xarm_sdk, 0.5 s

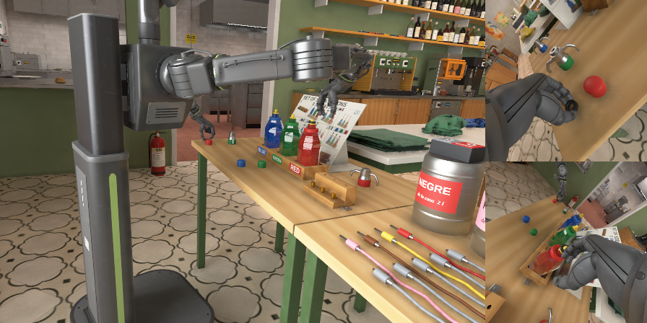R 542 -300 992, 0 0 -100, 26 97 0, 36, tips 12 15 105, 20 64 105, 5 63 105, -8 34 55, -18 33 50. L 517 403 769, 0 1 -100, -91 42 1, 17, tips 13 -23 104, 20 -54 106, 5 -53 105, -8 -34 53, -18 -33 48. Base. Camera -359 -973 1123, 61 75 -28, 78 -62 5
right.set_servo_cartesian([542.3, -299.7, 992.0, 179.9, 0.1, 165.2])
right.set_gripper_position(383)
right.move_thumb(12.5, 14.7, 104.7)
right.move_index(20.0, 63.9, 104.9)
right.move_middle(5.4, 63.4, 105.0)
right.move_ring(-8.4, 33.6, 55.4)
right.move_little(-17.7, 32.9, 49.6)
left.set_servo_cartesian([517.5, 403.5, 769.0, 179.6, 0.3, -114.5])
left.set_gripper_position(184)
left.move_thumb(12.6, -23.4, 104.5)
left.move_index(20.3, -53.9, 105.8)
left.move_middle(5.5, -53.0, 105.1)
left.move_ring(-8.0, -34.0, 53.2)
left.move_little(-17.6, -32.8, 48.3)
base.move(0.0, 0.0, 0.0)

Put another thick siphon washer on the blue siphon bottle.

right.set_servo_cartesian([542.1, -299.8, 992.1, 179.9, 0.1, 165.2])
right.set_gripper_position(385)
right.move_thumb(12.6, 14.8, 104.7)
right.move_index(20.0, 64.0, 104.9)
right.move_middle(5.4, 63.5, 105.0)
right.move_ring(-8.5, 33.5, 54.6)
right.move_little(-18.2, 33.0, 48.9)
left.set_servo_cartesian([540.2, 331.1, 839.1, 179.7, 0.2, -114.5])
left.set_gripper_position(29)
left.move_thumb(13.5, -34.5, 101.7)
left.move_index(19.3, -47.5, 104.0)
left.move_middle(5.0, -48.1, 103.5)
left.move_ring(-7.9, -33.9, 50.3)
left.move_little(-17.4, -32.9, 45.4)
base.move(0.1, 0.0, 0.0)
